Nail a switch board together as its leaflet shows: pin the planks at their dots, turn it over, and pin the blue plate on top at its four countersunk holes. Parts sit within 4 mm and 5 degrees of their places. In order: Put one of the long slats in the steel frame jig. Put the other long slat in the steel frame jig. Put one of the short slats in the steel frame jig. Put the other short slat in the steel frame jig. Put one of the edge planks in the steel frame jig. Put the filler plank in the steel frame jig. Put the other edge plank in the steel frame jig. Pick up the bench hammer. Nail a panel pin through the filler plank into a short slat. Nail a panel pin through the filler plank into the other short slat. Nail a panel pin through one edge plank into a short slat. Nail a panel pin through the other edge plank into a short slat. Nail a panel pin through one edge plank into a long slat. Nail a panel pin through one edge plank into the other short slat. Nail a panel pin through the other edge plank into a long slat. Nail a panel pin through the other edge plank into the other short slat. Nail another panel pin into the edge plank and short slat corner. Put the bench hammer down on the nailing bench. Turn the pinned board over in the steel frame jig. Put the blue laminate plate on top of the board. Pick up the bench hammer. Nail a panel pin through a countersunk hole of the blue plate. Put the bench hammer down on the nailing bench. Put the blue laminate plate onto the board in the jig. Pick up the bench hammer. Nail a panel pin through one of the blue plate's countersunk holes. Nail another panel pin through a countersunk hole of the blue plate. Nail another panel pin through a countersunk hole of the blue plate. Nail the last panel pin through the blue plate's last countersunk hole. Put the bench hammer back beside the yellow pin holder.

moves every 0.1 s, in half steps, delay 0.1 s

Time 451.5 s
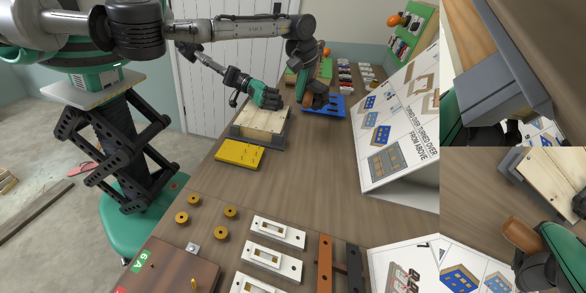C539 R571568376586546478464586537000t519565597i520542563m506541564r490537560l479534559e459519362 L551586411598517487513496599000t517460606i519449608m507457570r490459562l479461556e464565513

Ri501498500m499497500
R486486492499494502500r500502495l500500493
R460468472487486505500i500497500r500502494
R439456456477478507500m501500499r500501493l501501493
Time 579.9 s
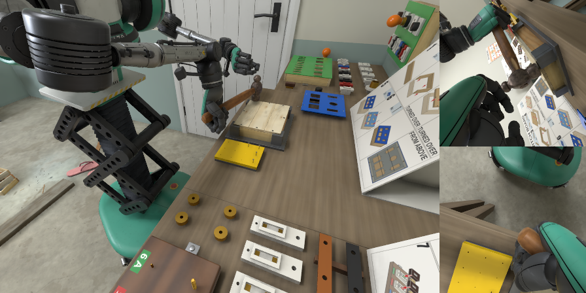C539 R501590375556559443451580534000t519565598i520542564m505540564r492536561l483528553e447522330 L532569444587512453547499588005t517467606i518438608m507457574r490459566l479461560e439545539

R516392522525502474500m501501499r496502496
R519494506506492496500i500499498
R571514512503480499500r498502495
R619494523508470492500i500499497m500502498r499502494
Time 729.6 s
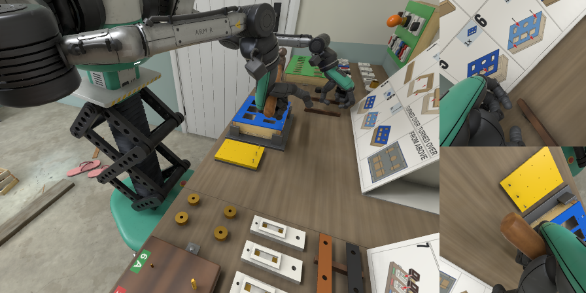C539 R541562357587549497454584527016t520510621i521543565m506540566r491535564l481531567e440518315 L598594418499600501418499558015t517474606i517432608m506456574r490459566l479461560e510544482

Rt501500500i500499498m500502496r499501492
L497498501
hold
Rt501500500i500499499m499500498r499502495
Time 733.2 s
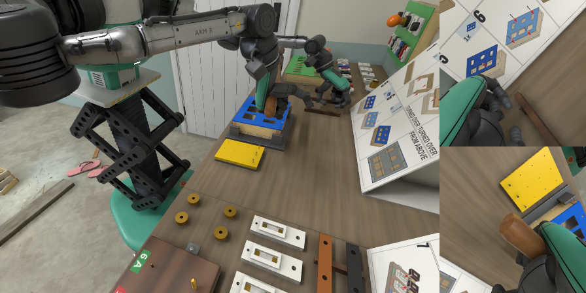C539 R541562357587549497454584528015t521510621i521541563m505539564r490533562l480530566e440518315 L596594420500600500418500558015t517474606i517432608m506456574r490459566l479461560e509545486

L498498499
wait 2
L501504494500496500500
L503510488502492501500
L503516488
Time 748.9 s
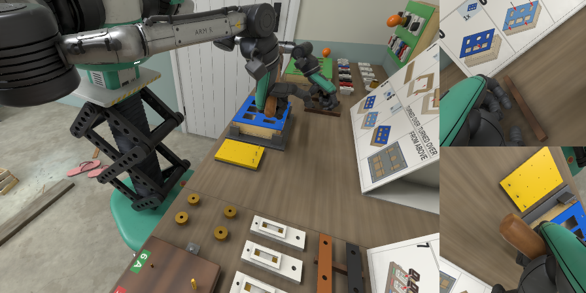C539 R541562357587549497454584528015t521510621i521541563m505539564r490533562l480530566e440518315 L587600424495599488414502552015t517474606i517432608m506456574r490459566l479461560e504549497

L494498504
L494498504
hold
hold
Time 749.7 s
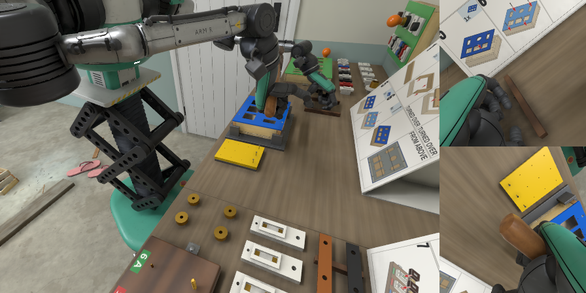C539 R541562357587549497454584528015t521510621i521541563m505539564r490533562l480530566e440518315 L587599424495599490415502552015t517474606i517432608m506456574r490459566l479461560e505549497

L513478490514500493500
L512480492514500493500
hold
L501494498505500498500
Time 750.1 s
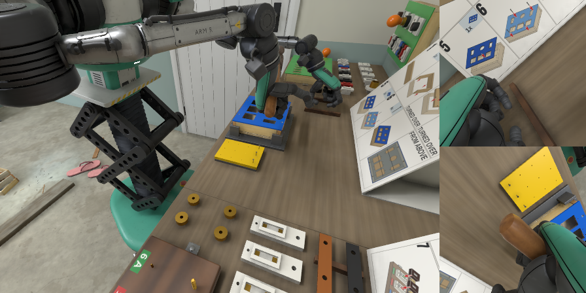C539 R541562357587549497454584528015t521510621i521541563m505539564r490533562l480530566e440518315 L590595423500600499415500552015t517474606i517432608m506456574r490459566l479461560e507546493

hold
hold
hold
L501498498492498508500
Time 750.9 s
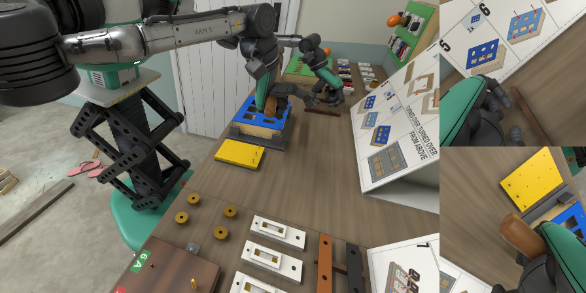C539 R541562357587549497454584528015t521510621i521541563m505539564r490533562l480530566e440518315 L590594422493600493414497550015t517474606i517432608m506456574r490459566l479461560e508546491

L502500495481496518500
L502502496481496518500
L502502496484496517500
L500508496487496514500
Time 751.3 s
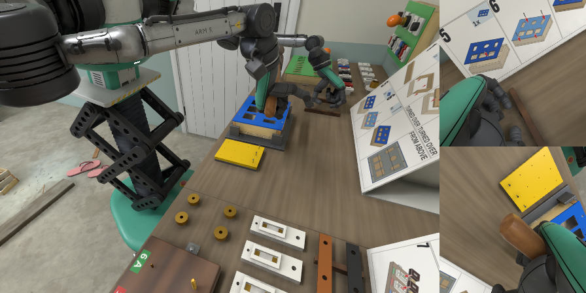C539 R541562357587549497454584528015t521510621i521541563m505539564r490533562l480530566e440518315 L591595420481596481413492548015t517474606i517432608m506456574r490459566l479461560e508546488

L500516496489496510500
L498522495
L499522497497498503500
L498514499
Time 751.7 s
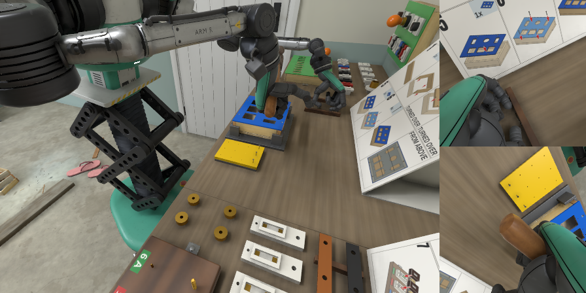C539 R541562357587549497454584528015t521510621i521541563m505539564r490533562l480530566e440518315 L591597419474593473412489547015t517474606i517432608m506456574r490459566l479461560e509546484

hold
Li500499500
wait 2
L495500502
L489500504
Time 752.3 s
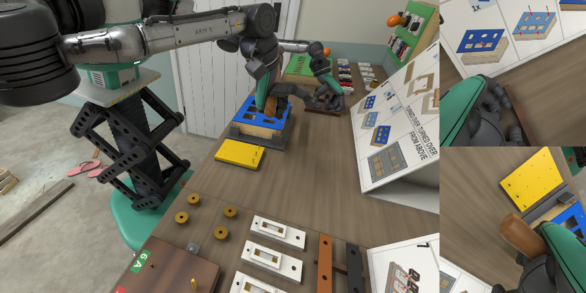C539 R541562357587549497454584528015t521510621i521541563m505539564r490533562l480530566e440518315 L591599419473592472412488546016t517474606i517431607m506456574r490459566l479461560e508547484

L487500505
L487500505
L487500505i500501500
L485500504
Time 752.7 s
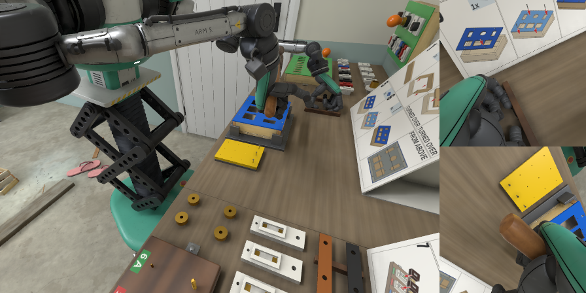C539 R541562357587549497454584528015t521510621i521541563m505539564r490533562l480530566e440518315 L589599420473592473412488546016t517474606i517431607m506456574r490459566l479461560e507548487

L487500505i500501501
L487500505
L487500505
L487500505
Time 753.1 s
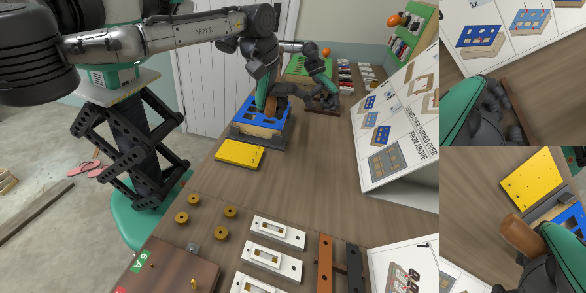C539 R541562357587549497454584528015t521510621i521541563m505539564r490533562l480530566e440518315 L586599421474592472412489546016t517474606i517431608m506456574r490459566l479461560e506549490

Li500501500
hold
hold
L490500502
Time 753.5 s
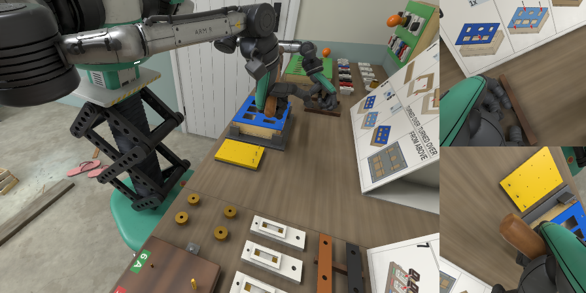C539 R541562357587549497454584528015t521510621i521541563m505539564r490533562l480530566e440518315 L585599421473592472412489546016t517474606i517432608m506456574r490459566l479461560e505550492

L482500505
L479500508
L479500508
L479500508
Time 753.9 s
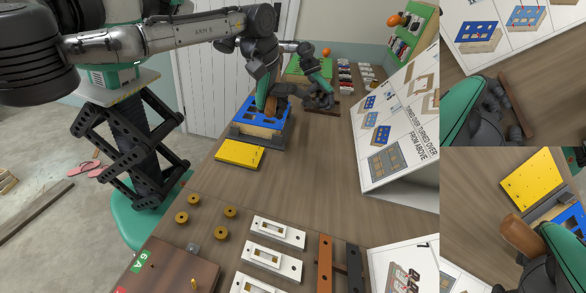C539 R541562357587549497454584528015t521510621i521541563m505539564r490533562l480530566e440518315 L582599422473592472412489546016t517474606i517432608m506456574r490459566l479461560e504551495

L479500508e493498525
L479500508
L479500508
L479500508
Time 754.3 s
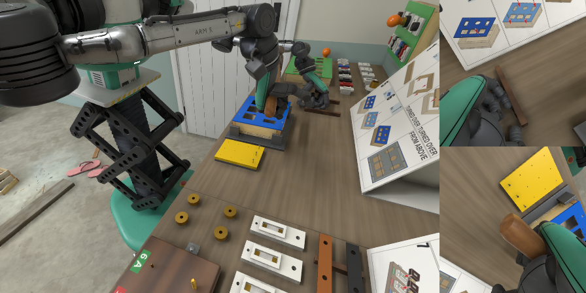C539 R541562357587549497454584528015t521510621i521541563m505539564r490533562l480530566e440518315 L579599424474592472412489546016t517474606i517432608m506456574r490459566l479461560e502551500

L479500508
L479500508
L481500509
L481500509
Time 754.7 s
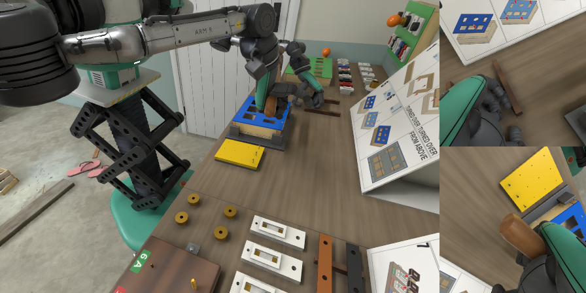C539 R541562357587549497454584528015t521510621i521541563m505539564r490533562l480530566e440518315 L575599426474592472412489546016t517474606i517432608m506456574r490459566l479461560e500552504

L480500506
L480500506
L479500508
L481500509
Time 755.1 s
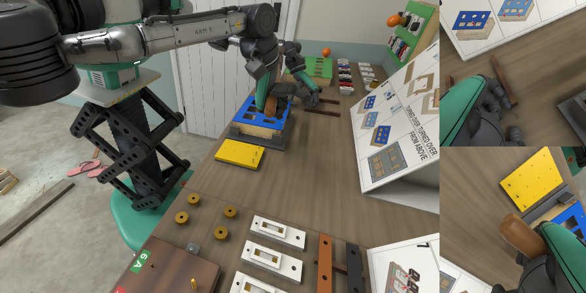C539 R541562357587549497454584528015t521510621i521541563m505539564r490533562l480530566e440518315 L571599427474592472412489546016t517474606i517432608m506456574r490459566l479461560e498552508

L483500508
L489500504
L495498502502502501500i500499500
L501490498501506498500
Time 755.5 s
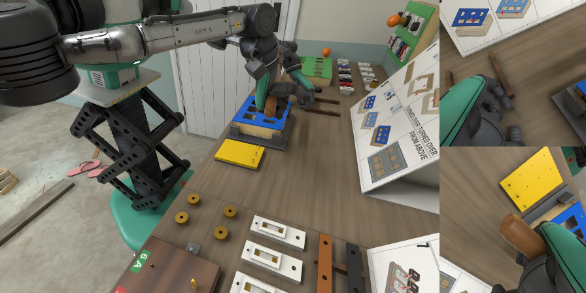C539 R541562357587549497454584528015t521510621i521541563m505539564r490533562l480530566e440518315 L568599429473592472412489546016t517474606i517432608m506456574r490459566l479461560e497552511

L505482498502510496500
L506482496501520494500
L502488496500530491500
L500494496500536489500
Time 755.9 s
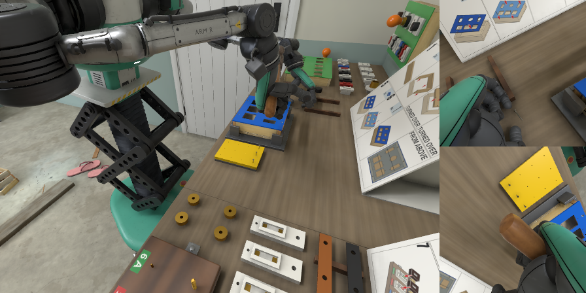C539 R541562357587549497454584528015t521510621i521541563m505539564r490533562l480530566e440518315 L569597429474593475416490553016t517474606i517431608m506456574r490459566l479461560e498551510

L500496496501538487500i500501500
L500496496501538487500
L501496498500538489500
L499494497500538489500
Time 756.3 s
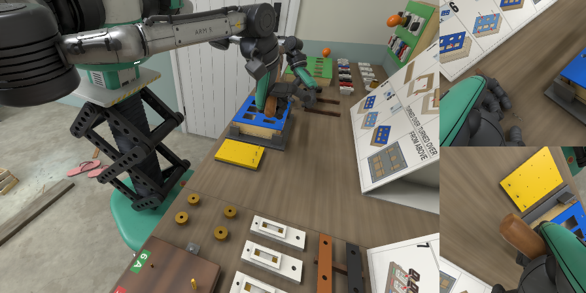C539 R541562357587549497454584528015t521510621i521541563m505539564r490533562l480530566e440518315 L569597428476595482431496573016t517474606i517432608m506456574r490459566l479461560e499551507

L500494496501538487500
L499496497501538487500
L501494498501536487500
L501494498500536489500
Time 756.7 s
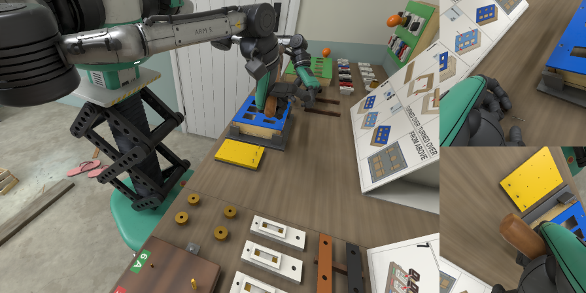C539 R541562357587549497454584528015t521510621i521541563m505539564r490533562l480530566e440518315 L569596427479597489453500588015t517474606i517432608m506456574r490459566l479461560e502550503

L499494497500538489500
L497496497501538487500
L499496497501538487500
L499496497503536488500
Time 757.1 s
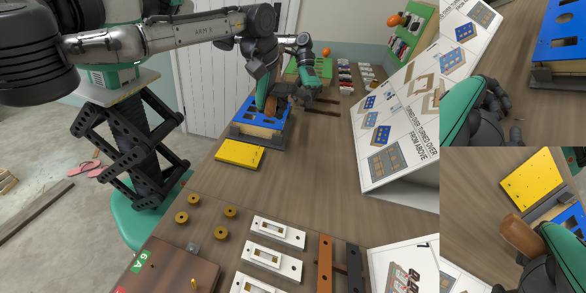C539 R541562357587549497454584528015t521510621i521541563m505539564r490533562l480530566e440518315 L569595427485599494478502597015t517474606i517432608m506456574r490459566l479461560e504549499

L499496497502536490500
L499496497500538489500
L499494497500538489500
L499494497501534487500
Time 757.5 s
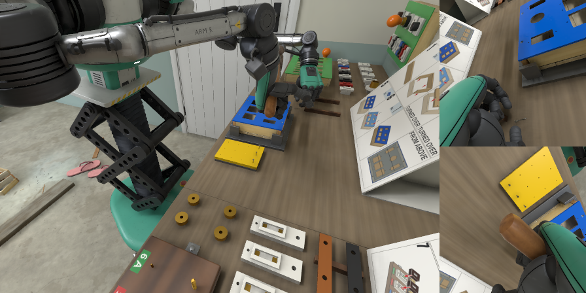C539 R541562357587549497454584528015t521510621i521541563m505539564r490533562l480530566e440518315 L570595427492600498504502600015t517474606i517432608m506456574r490459566l479461560e506547494

L498496499502530490500
L498498499501524492500
L498496499500518496500
L500498500
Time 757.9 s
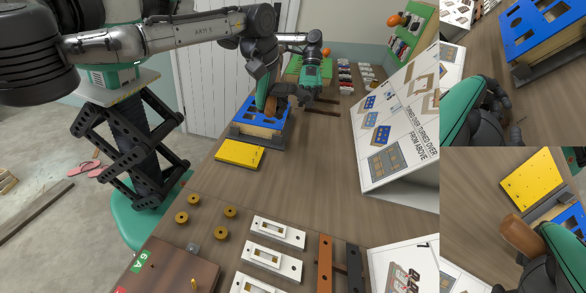C539 R541562357587549497454584528015t521510621i521541563m505539564r490533562l480530566e440518315 L570594426499600500525500597015t517474606i517432608m506456574r490459566l479461560e508545490

hold
L500498500501500498500
hold
L497498501
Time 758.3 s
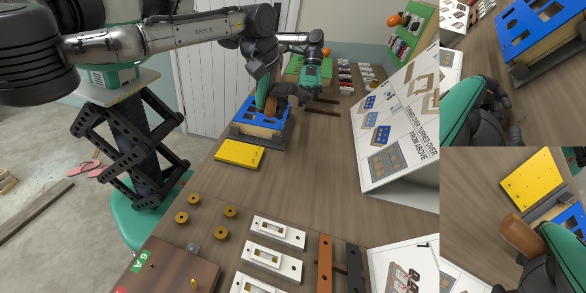C539 R541562357587549497454584528015t521510621i521541563m505539564r490533562l480530566e440518315 L570594426500600500529500596015t517474606i517432608m506456574r490459566l479461560e509545489

hold
hold
Lt501495500i501505500
hold
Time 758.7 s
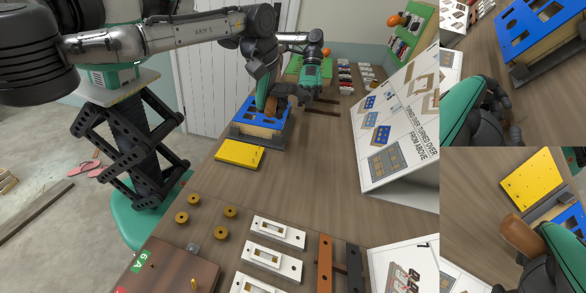C539 R541562357587549497454584528015t521510621i521541563m505539564r490533562l480530566e440518315 L570594426500600500529500596015t517474606i517432608m506456574r490459566l479461560e508545489

Li501505500
Lt500498500i500503500
hold
Lt500498500
Lt500501499i500502499r500500499
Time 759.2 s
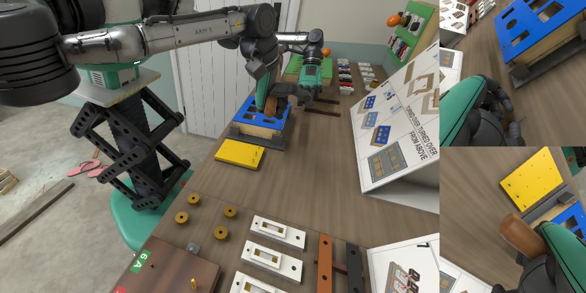C539 R541562357587549497454584528015t521510621i521541563m505539564r490533562l480530566e440518315 L570594426500600500529500596007t517469606i518438608m506456574r490459566l479461560e508545489

Lt501498498i501505498m500500498r500500498l500500498
Lt500501500i500501500m500501500r499500500l500501500
Lt500496499i500503499m500500499r500500499l500500499
L500502500t500499501i500498501m500500501r500500501l500500501
L498508499500496500500i500498501
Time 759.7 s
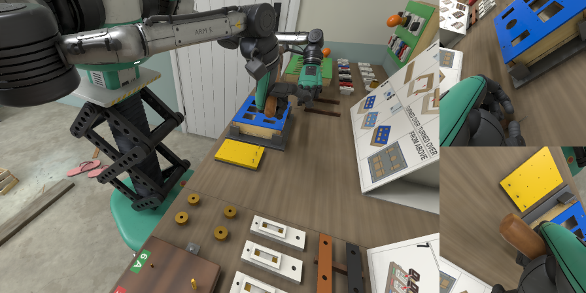C539 R541562357587549497454584528015t521510621i521541563m505539564r490533562l480530566e440518315 L570594426500600500529500596004t518468605i518441607m506457574r490460565l479461559e508545489

L499512497502494501500t500501501
L498514499502494501500
L499514497500496500500
L498516499
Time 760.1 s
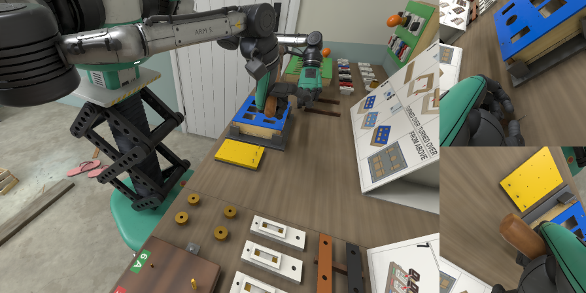C539 R541562357587549497454584528015t521510621i521541563m505539564r490533562l480530566e440518315 L570596426500600501526499596004t518467606i518439608m506456574r490460566l478461559e508546489

L500514500500498500500
L500512500
L498508499
L498504499
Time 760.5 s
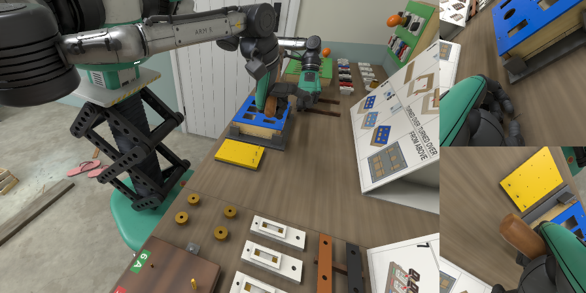C539 R541562357587549497454584528015t521510621i521541563m505539564r490533562l480530566e440518315 L570600426500600501525499597004t518467606i518439608m506456574r490460566l478461559e508547489

hold
hold
Lt500495500i500505500
hold
Li500505500
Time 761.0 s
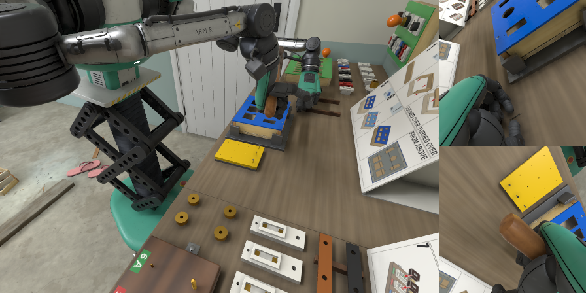C539 R541562357587549497454584528015t521510621i521541563m505539564r490533562l480530566e440518315 L570600426500600501525499597003t518466606i518440608m506456574r490460566l478461559e508547488

Li501505500
Li501505500
Lt500499500i501505500
Lt500498500i500503500
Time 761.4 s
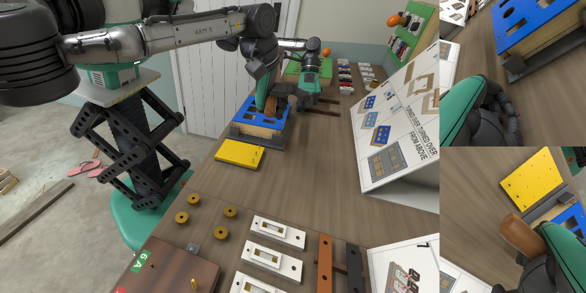C539 R541562357587549497454584528015t521510621i521541563m505539564r490533562l480530566e440518315 L570600426500600501525499597000t518462606i519446608m506456574r490460566l478461559e508547488

Lt500496500
Lt500496500
Lt500500499
Lt500499499i500503499m500500498r500500498l501500499
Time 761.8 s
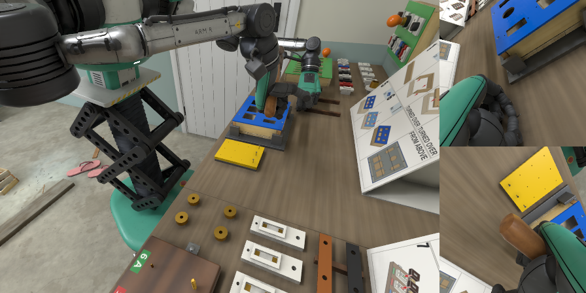C539 R541562357587549497454584528015t521510621i521541563m505539564r490533562l480530566e440518315 L570600426500600501525499597000t518460607i519448608m506456574r490460566l478461559e508547489

Lm500500497r500500497l501500498
Lt500498499m500500497l501500497
Lm500500498r500500497
Lm500500498l500499498
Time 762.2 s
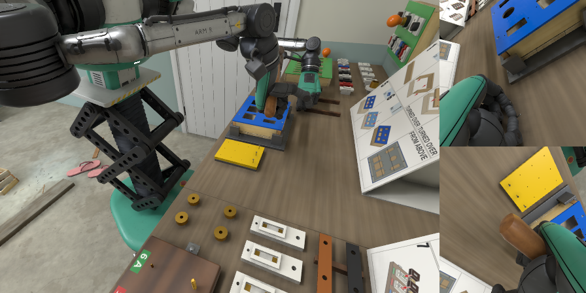C539 R541562357587549497454584528015t521510621i521541563m505539564r490533562l480530566e440518315 L570600426500600501525499597000t518461607i519449608m506456571r490460564l479461557e508547488

L499494502
L499482502r500499499e504490511
L500470500
L498462499
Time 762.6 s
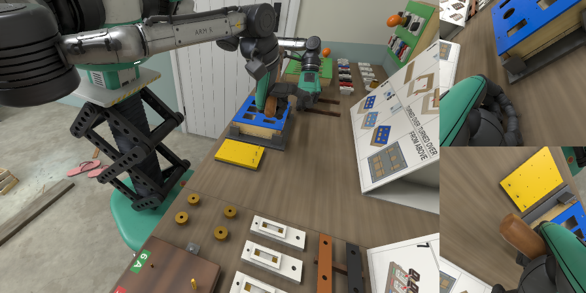C539 R541562357587549497454584528015t521510621i521541563m505539564r490533562l480530566e440518315 L570599426500600501525499597000t518461607i519450608m506456569r490459562l479460556e508547489

L498462499
L498464499
L500474500t500497499
L499486502
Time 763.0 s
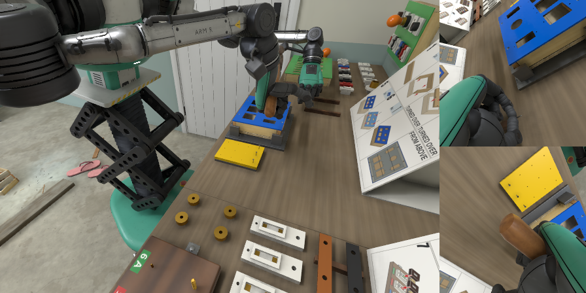C539 R541562357587549497454584528015t521510621i521541563m505539564r490533562l480530566e440518315 L570592426500600501525499597000t517461606i519450608m506456569r490459561l479460556e509544491

L499496502
hold
hold
R499498502 L493472501
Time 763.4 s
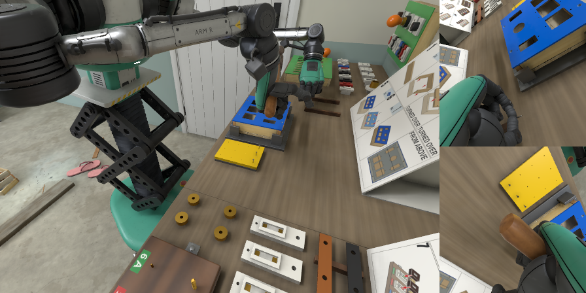C539 R541562357587549497454584528015t521510621i521541563m505539564r490533562l480530566e440518315 L570590426500600501525499597000t517460607i519450608m506456569r490459561l479460556e509544491

R498498504507500499500 L486446503499502497500
R498496504 L478432506494504489500
R498496504509500500500 L473440508490506478500
R500496504 L470456509487506470500
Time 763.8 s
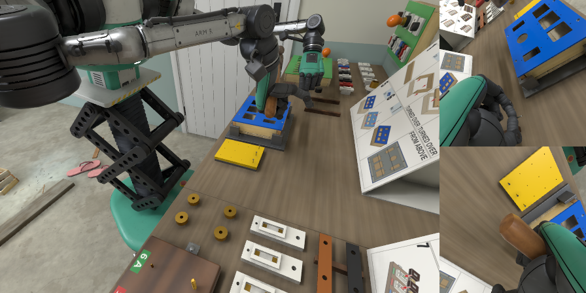C539 R541562358588548498454584528015t521510621i521541563m505539564r490533562l480530566e439518315 L568582426503600499526500597000t517460607i519449608m506456569r490459561l479460556e508543495

R499498506509500500500 L471474507487508466500
R499498506 L473484506487510466500i501503498
R500498504508498497500 L476486505485510465500
R500496504510498498500 L474486504485508465500e462498562
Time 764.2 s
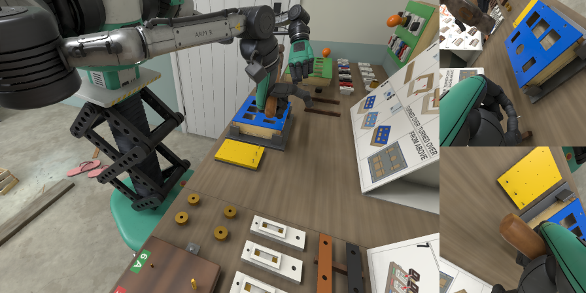C539 R542562358588548499455584530015t521510621i521541563m505539564r490533562l480530566e440519315 L563575427525596490532502595000t517460607i519449608m506456569r490459561l479460556e502545509

R499496506510498498500 L473486506485508465500
R499498506510500498500 L473486506485510465500
R499500506 L475488507487510464500
R501498507509500500500 L475488507487508464500
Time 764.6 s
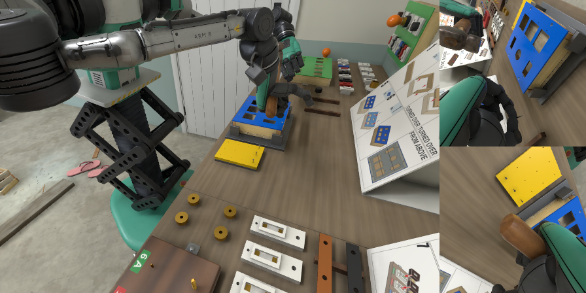C539 R542562360589546501456584531015t521510621i521541563m505539564r490533562l480530566e439519315 L559572428547585478538503592000t517460607i520449608m506456569r490459561l479460556e494544521

R501498507510498498500 L476488505485508465500
R499498506510498498500 L472490503485508465500
R500498504 L468492499486508463500
R500496504509500500500 L455500489486506463500
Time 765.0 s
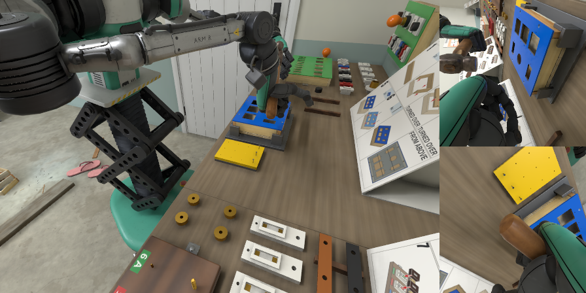C539 R543563361589545502457584533015t521510621i521541563m505540564r490533562l481530566e439520315 L555569428565569467544502590000t517460607i520449608m506456569r490459561l479460556e486541531

R499498506510500498500 L441508476485502465500
R500498504 L426516464484500467500
R500498504507498499500 L419516456483500469500
L416518452483500469500
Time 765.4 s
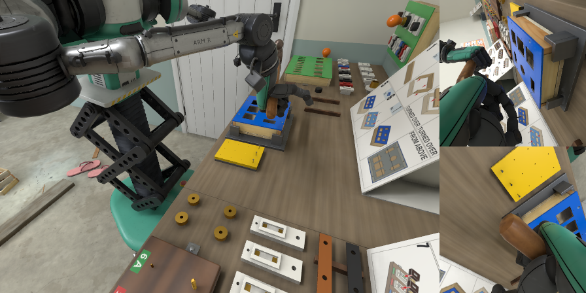C539 R543563362590543504458584535015t521510621i521541563m505540564r490533561l481530566e439521315 L544570424579547460546499589000t517460607i520450608m506456569r490459561l479460556e479538537

R499496506509498500500 L419520451485498469500
L426516446487498475500
R498498504507500499500 L431512439489500480500
R499498502507500499500 L436508431493502486500e437586433
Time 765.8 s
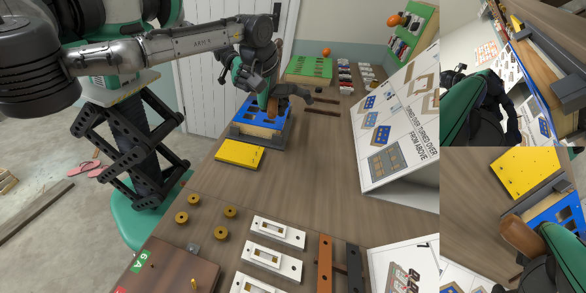C539 R544563363590542505459584536015t521510621i521541563m505540564r490533561l481530566e439521315 L528573414586526456545500589000t517460607i520450608m506456569r490459561l479460556e464559532

L443506425496504489500e452572429
R499496502 L448508425497506492500
R498498504506500501500 L452510431498506495500
L466520452499504497500
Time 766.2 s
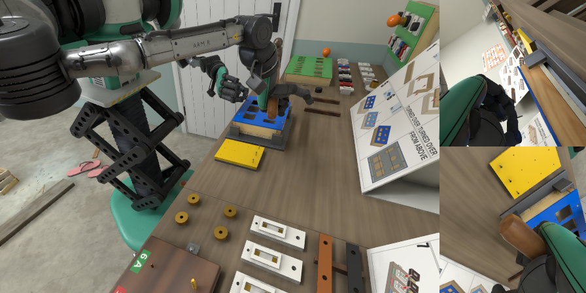C539 R544563363591541506460584537015t521510621i521541563m505540564r490533561l481530566e438522314 L517574399587516453547500588000t517460607i520450608m506456569r490459561l479460556e453574518

R498498504506500501500 L483524475
R499496502 L494520493
R499496502506500501500 L498508499
hold
